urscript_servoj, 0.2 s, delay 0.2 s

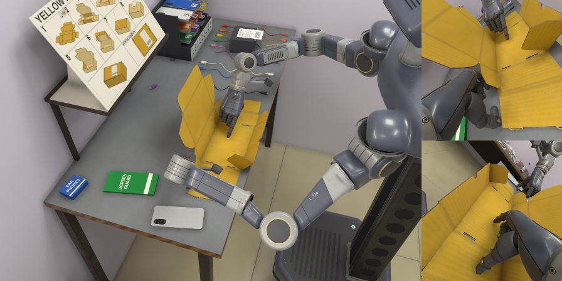R joints 41 71 -87 81 98 -63 -59, 510 -90 13, 11 1 -99, 1 100 1, 72, tips 15 -13 123, 15 104 124, 6 43 74, -10 40 67, -21 39 60. L joints 42 64 -66 61 93 -76 -64, 579 196 22, 3 -8 -100, -29 95 -9, 25, tips 16 -19 107, 16 -75 107, 6 -43 74, -10 -40 66, -22 -39 59. Torso joints 541. Base. Camera 273 907 1005, 21 -65 -73, -96 -29 -2
servoj([0.7205, 1.2333, -1.5123, 1.4189, 1.7070, -1.0929, -1.0230]) # right
rq_move(65) # right
set_thumb([0.015, -0.013, 0.123]) # right
set_index([0.015, 0.104, 0.124]) # right
set_middle([0.006, 0.043, 0.074]) # right
set_ring([-0.010, 0.040, 0.067]) # right
set_little([-0.021, 0.039, 0.060]) # right
servoj([0.7323, 1.1226, -1.1541, 1.0720, 1.6214, -1.3254, -1.1141]) # left
rq_move(188) # left
set_thumb([0.016, -0.019, 0.107]) # left
set_index([0.016, -0.075, 0.107]) # left
set_middle([0.006, -0.043, 0.074]) # left
set_ring([-0.010, -0.040, 0.066]) # left
set_little([-0.022, -0.039, 0.059]) # left
set_torso([0.541])
set_base([0.000, 0.000, 0.0000])

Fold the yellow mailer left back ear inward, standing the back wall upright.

servoj([0.7147, 1.2192, -1.5275, 1.4000, 1.6991, -1.0918, -1.0393]) # right
rq_move(117) # right
set_thumb([0.017, 0.002, 0.127]) # right
set_index([0.017, 0.091, 0.127]) # right
set_little([-0.021, 0.038, 0.060]) # right
servoj([0.8385, 1.1198, -1.2798, 1.4689, 1.3809, -1.1978, -0.7396]) # left
set_index([0.016, -0.076, 0.107]) # left
set_torso([0.539])
set_base([0.000, 0.000, 0.0009])
